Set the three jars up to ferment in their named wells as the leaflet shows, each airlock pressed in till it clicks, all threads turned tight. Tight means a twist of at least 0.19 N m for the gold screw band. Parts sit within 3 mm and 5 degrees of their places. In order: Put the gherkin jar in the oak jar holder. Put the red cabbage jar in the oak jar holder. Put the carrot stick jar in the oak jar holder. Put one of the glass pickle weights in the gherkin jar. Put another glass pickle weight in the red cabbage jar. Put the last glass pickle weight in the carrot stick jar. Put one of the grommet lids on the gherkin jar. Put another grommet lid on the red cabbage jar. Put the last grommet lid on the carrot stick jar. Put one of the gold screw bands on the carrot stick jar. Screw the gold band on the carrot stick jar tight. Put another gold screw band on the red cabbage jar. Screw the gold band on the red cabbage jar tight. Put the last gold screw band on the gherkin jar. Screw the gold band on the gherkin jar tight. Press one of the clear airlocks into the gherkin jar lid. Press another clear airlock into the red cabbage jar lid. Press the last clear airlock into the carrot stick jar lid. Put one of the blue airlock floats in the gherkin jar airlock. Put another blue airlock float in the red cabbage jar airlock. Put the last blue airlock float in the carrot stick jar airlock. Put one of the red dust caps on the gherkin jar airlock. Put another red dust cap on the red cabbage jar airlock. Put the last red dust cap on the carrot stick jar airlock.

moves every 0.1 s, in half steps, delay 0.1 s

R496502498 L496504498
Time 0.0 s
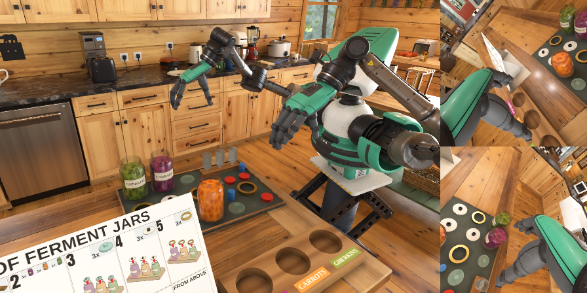C527 R480574471499600500406499466096t515488623i521606624m504606625r487607622l472604602e532574542 L548572403499600499594501534096t515512623i521394624m504394625r487393622l472396602e629574380

R495502496
hold
Re501488522 Le523494498
R495502496e501484524 L497504500e526490495
R495502496e503480528 Le529488496
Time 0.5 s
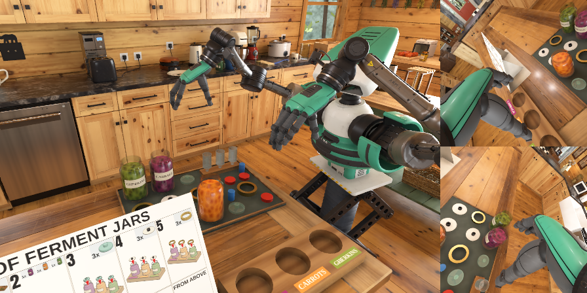C527 R480574471499600500406499466096t515488623i521606624m504606625r487607622l472604602e532574542 L547572402499600499594501534096t515512623i521394624m504394625r487393622l472396602e630574380

Re501482529 Le529486496
Re501482529 Le530486498
Re502474530 Le533480498
Re502476530 Le534480495
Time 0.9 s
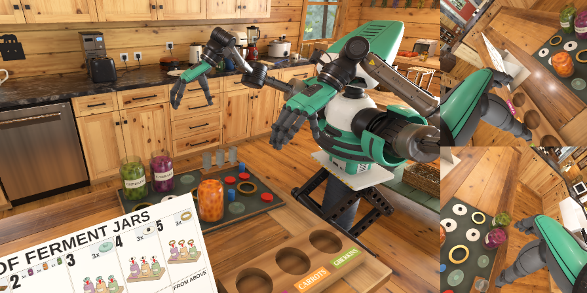C527 R480575471499600500406499466096t515488623i521606624m504606625r487607622l472604602e533570544 L548573403499600499594501534096t515512623i521394624m504394625r487393622l472396602e633569380

Re504472532 Le536476496
Re505472534 Le538474497
R496506498e504474532 L497506500e536478496
R495504496e505470534 Le536476496
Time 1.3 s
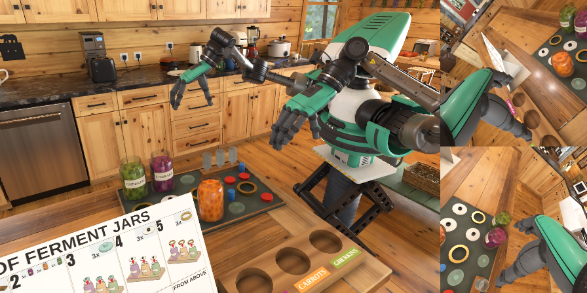C527 R480574471499600500406499466096t515488623i521606624m504606625r487607622l472604602e533567546 L548572403499600499594501534096t515512623i521394624m504394625r487393622l472396602e635565379

Re505468534 Le538472497
Re504470532 Le538476497
Re504472532 Le535480497
R495502496e504472532 Le535478497
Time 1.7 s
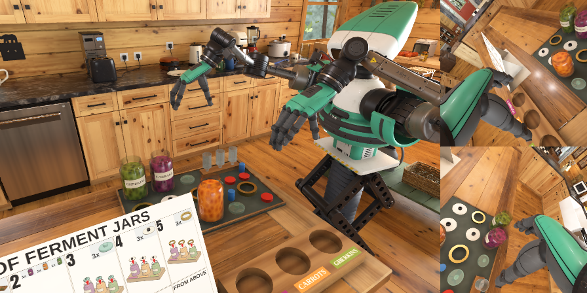C527 R480575471499600500406499466096t515488623i521606624m504606625r487607622l472604602e534561549 L548573403499600499594501534096t515512623i521394624m504394625r487393622l472396602e639557379

Re504470532 L497502500e535476497
Re504468532 L497502500e538474497
R496502498e504468532 Le538474497
Re504470532 Le536474498
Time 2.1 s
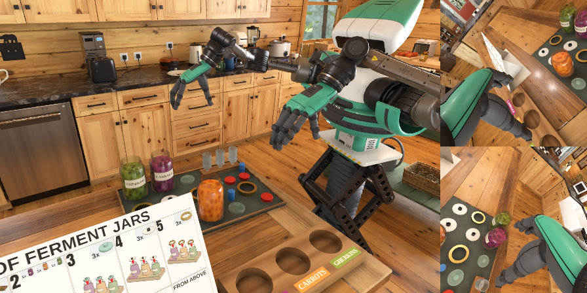C527 R480574471499600500406499467096t515488623i521606624m504606625r487607622l472604602e535557550 L548572403499600499594501534096t515512623i521394624m504394625r487393622l472396602e641553379

Re504470532 Le535478497
Re502468530 L496502498e535476497
Re504464532 Le536472498
R495502496e502468530 Le536474498
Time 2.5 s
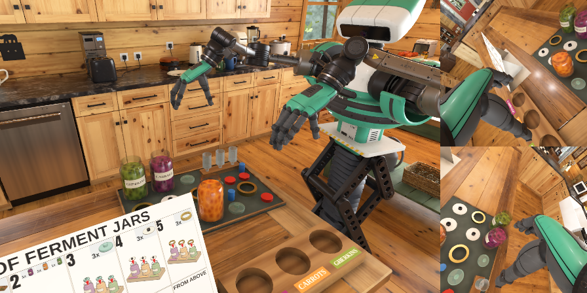C527 R480574471499600500406499467096t515488623i521606624m504606625r487607622l472604602e535550552 L548572403499600499594501534096t515512623i521394624m504394625r487393622l472396602e643544379

Re501476529 L497502500e533484498
Re501478529 Le533488498
Re501482529 Le529494499
L494500499
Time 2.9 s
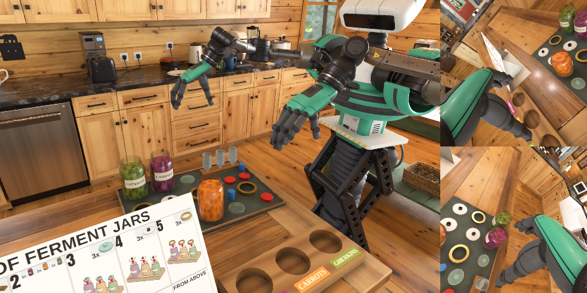C527 R480574472499600500406499467096t515488623i521606624m504606625r487607622l472604602e536548553 L548572403499600499594501534096t515512623i521394624m504394625r487393622l472396602e644540379

Re502486526 Le529500499
hold
L496498498
hold
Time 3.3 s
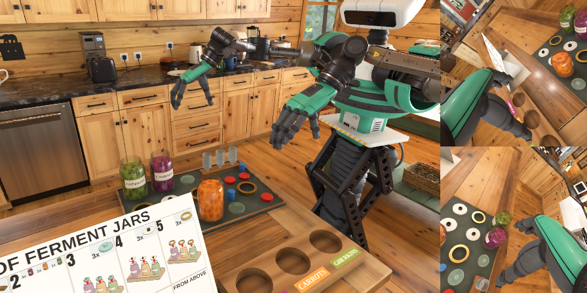C527 R480574471499600500406499467096t515488623i521606624m504606625r487607622l472604602e536546553 L548572403499600499594501534096t515512623i521394624m504394625r487393622l472396602e645539379

R495500496
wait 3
Li501500500r500508501l500501501
Li502500500m501500500r500538496l502520507
Li502500500m502500500r502562471l505552498
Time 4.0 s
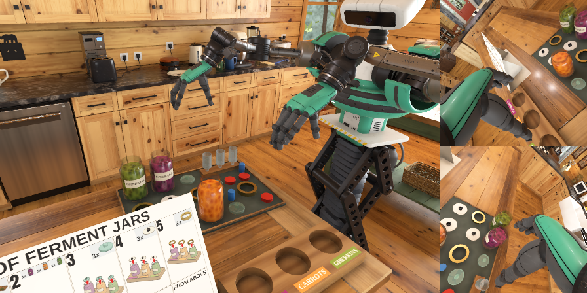C527 R480574472499600500406499467096t515488623i521606624m504606625r487607622l472604602e536546553 L548572403499600499594501534096t515512623i521394624m504394625r488395622l472396602e645539379

Lr502551451l507561471
Lr503523453l505538452
Ll502511465
Ll500499484
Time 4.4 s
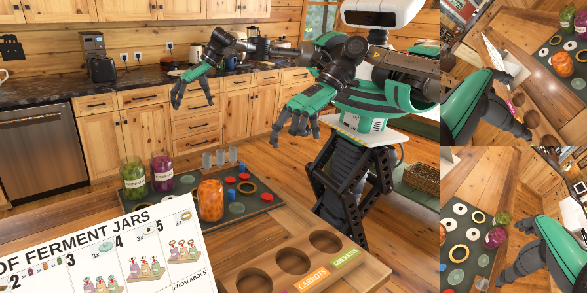C527 R480574471499600500406499467096t515488623i521606624m504606625r487607622l472604602e536546553 L548572403499600499594501534096t515512623i523394624m506394625r490460571l479462568e645539379

Lr500500498
Lr500500499
Ll500500499e522524496
Le519532496
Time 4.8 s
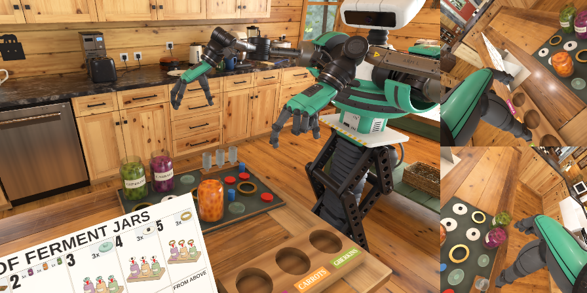C527 R480574471499600500406499467096t515488623i521606624m504606625r487607622l472604602e536546553 L548572403499600499594501534096t515512623i523394624m506394625r490460567l479461560e645539379

Le524532495
Le522528496
Le522526496
Le519526496
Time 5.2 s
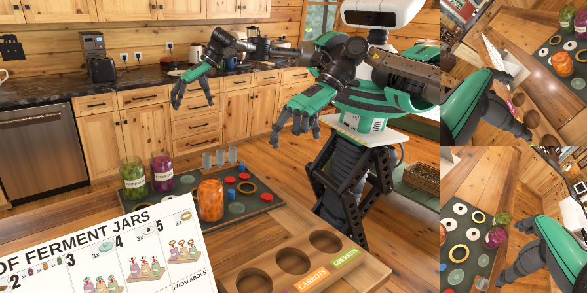C527 R480574471499600500406499467096t515488623i521606624m504606625r487607622l472604602e536546553 L548572402499600499594501534096t515512623i523394624m506394625r490460566l478461560e643545378

Re499494526 L496502501e519528499
Re499494526 Le517528500
Re499494526 Le517526500
Le516524501
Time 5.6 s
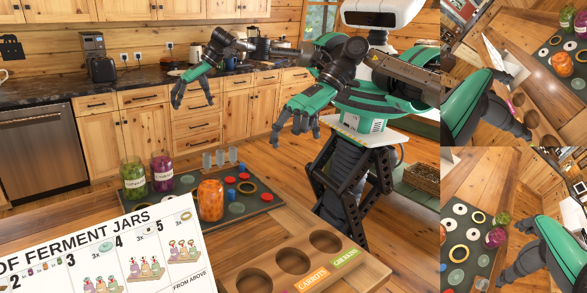C527 R480574472499600500406499467096t515488623i521606624m504606625r487607622l472604602e536546553 L548572403499600499594501534096t515512623i523394624m506394625r490460566l478461560e641551378

Le516524501
Le511530502
L494502499e511534502
Le504536505
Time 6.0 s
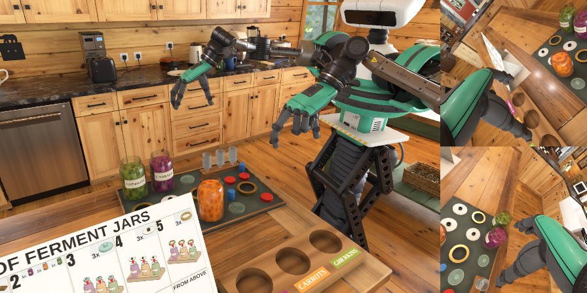C527 R480574471499600500406499467096t515488623i521606624m504606625r487607622l472604602e536546553 L548572403499600499594501534096t515512623i523394624m506394625r490460566l478461560e638559378

Le500538507
Le500546510
Le492552516
Le485556521
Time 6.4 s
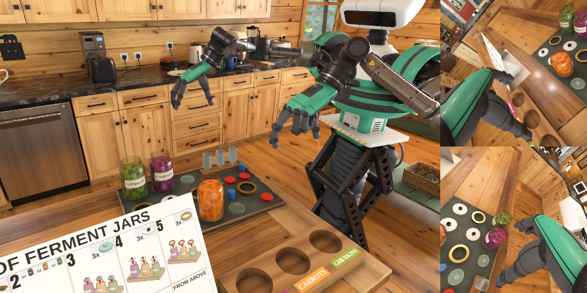C527 R480574471499600500406499467096t515488623i521606624m504606625r487607622l472604602e536546553 L548572403499600499594501534096t515512623i523394624m506394625r490460566l478461560e633570381

Le480560527
Le473562535
Le473554535
hold
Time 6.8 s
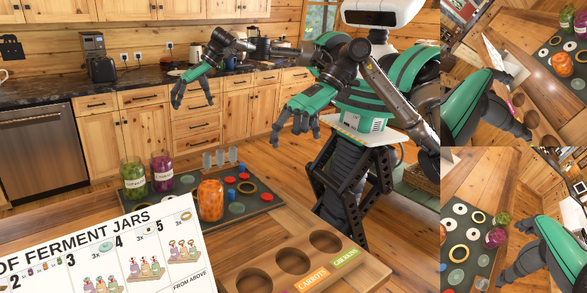C527 R480574471499600500406499467096t515488623i521606624m504606625r487607622l472604602e536546553 L548572403499600499594501534096t515512623i523394624m506394625r490460566l478461560e624585390

L496502498
L496500498500500500500
hold
hold
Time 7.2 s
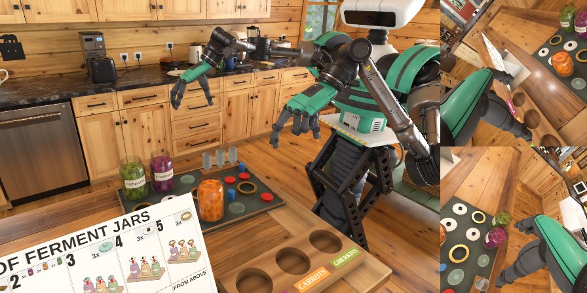C527 R480574472499600500406499467096t515488623i521606624m504606625r487607622l472604602e536546553 L548572403499600499594501534096t515512623i523394624m506394625r490460566l478461560e623586391

B501498498
B505491493
B511480485
B517469477
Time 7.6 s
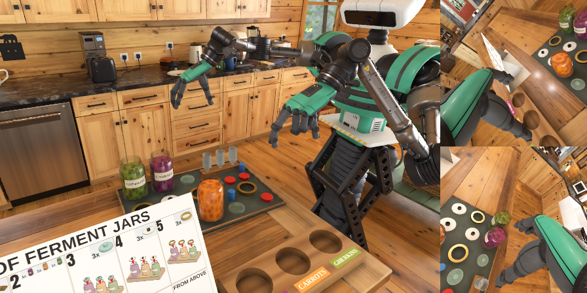C527 R480574473498600500405499467096t515488623i521606624m504606625r487607622l472604602e535546555 L547572404499600499594501533096t515512623i523394624m506394625r490460566l478461560e621586392

B522459470
B527451464
B530445459
B531442456
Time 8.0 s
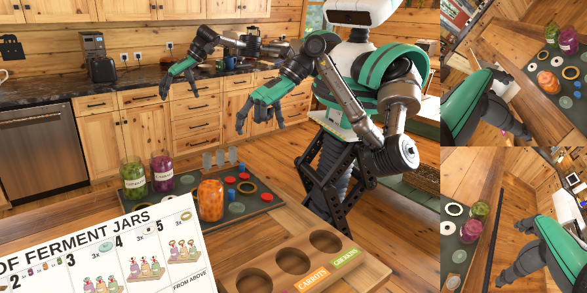C527 R461574503499600500403499477096t515488623i521606624m504606625r487607622l472604602e523546582 L521572427499600499597501524096t515512623i523394624m506394625r490460566l478461560e590586410

B531441456
B530442457
B528446460
B526452464
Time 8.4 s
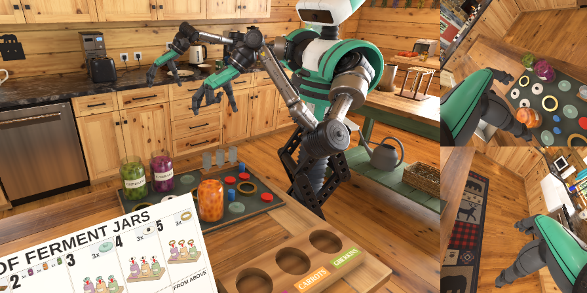C527 R444574538499600500401499487096t515488623i521606624m504606625r487607622l472604602e516546606 L496572456499600499599501513096t515512623i523394624m506394625r490460566l478461560e567586429

B522461470
B516471478
B510483487
hold
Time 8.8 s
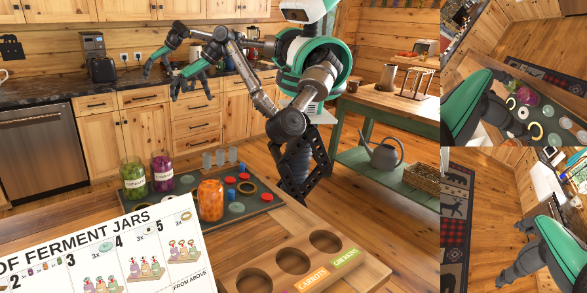C527 R433575570499600499400499496096t515488623i521606624m504606625r487607622l472604602e512546629 L477572484500600498600500504096t515512623i523394624m506394625r490460566l478461560e547586448

hold
hold
hold
hold
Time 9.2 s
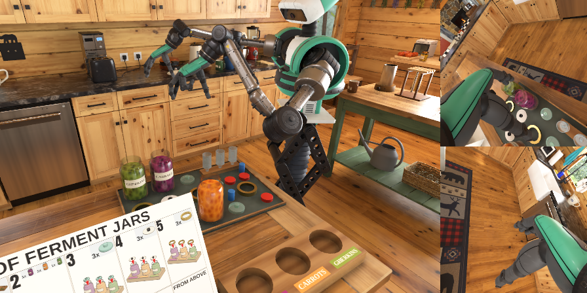C527 R434574570499600500400499497096t515488623i521606624m504606625r487607622l472604602e512546631 L477572484499600499600501503096t515512623i523394624m506394625r490460566l478461560e545586449

hold
hold
hold
hold
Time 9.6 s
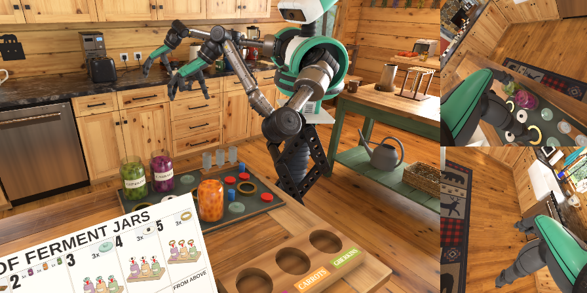C527 R433574571499600500400499497096t515488623i521606624m504606625r487607622l472604602e511546631 L476572485499600499600501503096t515512623i523394624m506394625r490460566l478461560e545586449

hold
R506502505 L482512486t500499500i500503501m500501500e517492483
R520500520 L466522480t500494501i500508501m500507500e521484475
R537496537 L450530472t500489501m500511500e519488479
